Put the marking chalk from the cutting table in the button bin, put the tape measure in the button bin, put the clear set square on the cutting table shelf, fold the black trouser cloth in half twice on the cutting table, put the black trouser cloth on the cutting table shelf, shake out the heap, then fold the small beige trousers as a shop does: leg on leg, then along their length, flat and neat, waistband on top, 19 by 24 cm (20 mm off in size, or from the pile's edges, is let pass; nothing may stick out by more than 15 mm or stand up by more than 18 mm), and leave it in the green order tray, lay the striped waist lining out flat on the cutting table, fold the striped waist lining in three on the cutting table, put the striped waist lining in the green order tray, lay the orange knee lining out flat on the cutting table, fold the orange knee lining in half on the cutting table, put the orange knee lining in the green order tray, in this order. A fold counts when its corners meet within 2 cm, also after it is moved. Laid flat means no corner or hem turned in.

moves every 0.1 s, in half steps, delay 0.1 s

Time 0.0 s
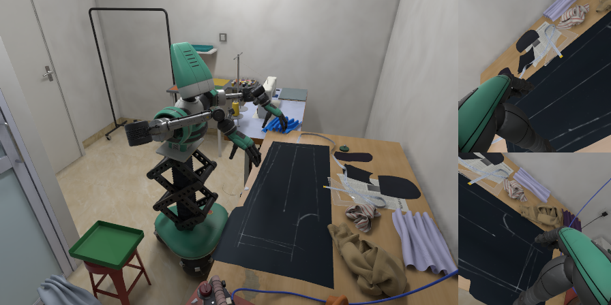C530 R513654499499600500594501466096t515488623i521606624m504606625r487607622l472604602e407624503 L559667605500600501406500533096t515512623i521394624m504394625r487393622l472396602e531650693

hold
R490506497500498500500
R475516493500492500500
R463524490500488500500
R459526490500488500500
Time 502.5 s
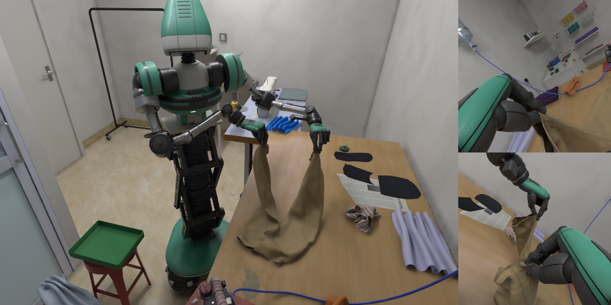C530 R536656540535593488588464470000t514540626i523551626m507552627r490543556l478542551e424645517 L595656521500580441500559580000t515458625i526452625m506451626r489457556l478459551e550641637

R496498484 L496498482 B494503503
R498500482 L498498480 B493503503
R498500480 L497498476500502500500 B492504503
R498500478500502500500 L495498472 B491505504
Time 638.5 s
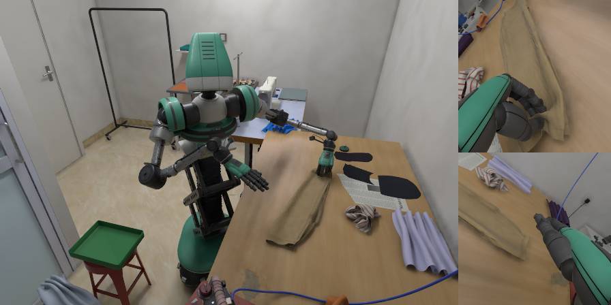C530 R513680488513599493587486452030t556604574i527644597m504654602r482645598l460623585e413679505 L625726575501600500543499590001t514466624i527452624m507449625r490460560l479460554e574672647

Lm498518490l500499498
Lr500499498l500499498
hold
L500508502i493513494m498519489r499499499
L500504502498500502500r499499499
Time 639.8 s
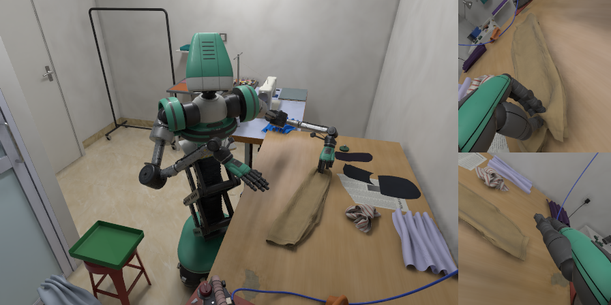C530 R513680488513599493587486452030t556604574i527644597m504654602r482645598l460623585e413679505 L624719574495599489543512590000t513465624i524452625m506449626r489457556l478458551e573674648

L500486498494500503500e502496502
hold
hold
hold
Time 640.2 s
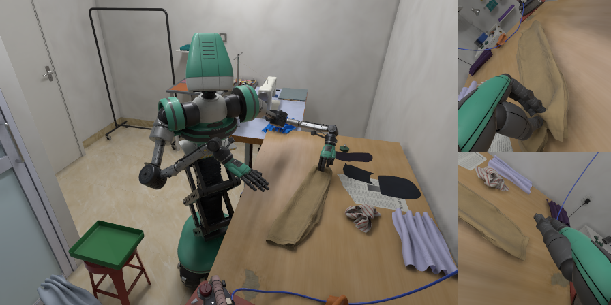C530 R513680488513599493587486453030t556604574i527644597m504654602r482645598l460623585e413679506 L624716574493599485543516589000t513465624i524452625m506449626r489457556l478458551e573673648

L497492494502500500500
L495486486504500500500
L490478481506500497500
L488474477508500495500
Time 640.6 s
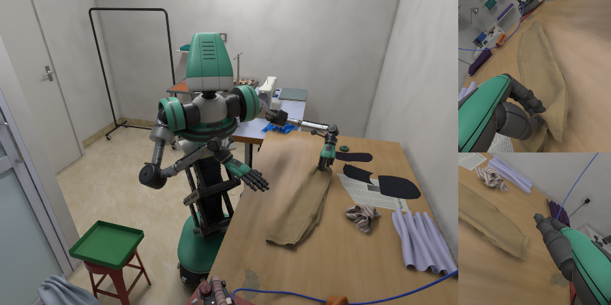C530 R513680488513599493587486452030t556604574i527644597m504654602r482645598l460623585e413679505 L624714572494599487543515589000t513465624i524452625m506449626r489457556l478458551e573673648

L487470473508500495500
L487472471508500497500
L487474471510500497500
L487476469510500495500
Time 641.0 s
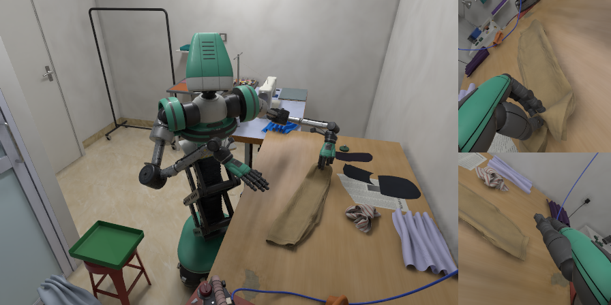C530 R513680488513599493587486452030t556604574i527644597m504654602r482645598l460623585e413679505 L621709567496600492543509590000t513465624i524452625m506449626r489457556l478458551e575670647

L484478467510500495500
L482482466510500495500
L482484466510500495500
L482482466510500495500e523468490
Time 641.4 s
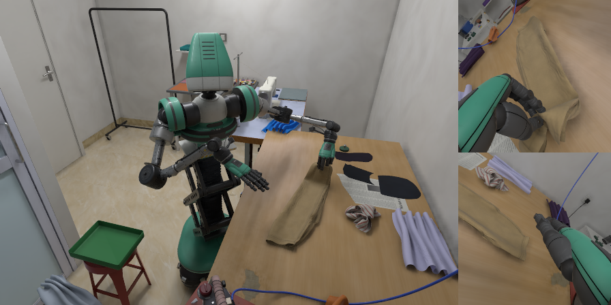C530 R513680488513599493587486452030t556604574i527644597m504654602r482645598l460623585e413679505 L617704560501600501543499590000t513465624i524452625m506449626r489457556l478458551e579666645

L482482466510500495500
L482484466510500495500
L482488464510500495500
L482494464510500495500
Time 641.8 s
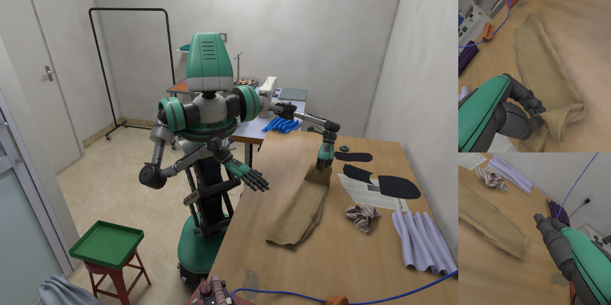C530 R513680488513599493587486452030t556604574i527644597m504654602r482645598l460623585e413679505 L614701553505600508543490590000t513465624i524452625m506449626r489457556l478458551e584659642

L482502464512500495500
L482508464512500495500
L482510464510500495500
L480510464510500495500
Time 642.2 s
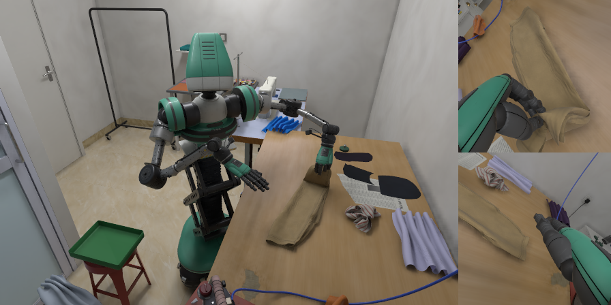C530 R513680488513599493587486452030t556604574i527644597m504654602r482645598l460623585e413679505 L610702546509598517542481589000t513465624i524452625m506449626r489457556l478458551e589652637

L480510462512500495500
L480510462512502495500
L482514466512502495500
L483518468510500495500
